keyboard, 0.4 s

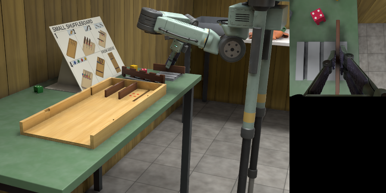R 134 491 2133, -37 91 16, 41 0 91, 8. Base. Camera 543, 0 30 95, 100 -1 0

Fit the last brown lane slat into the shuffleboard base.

> a9 r69 s26 q6 x8
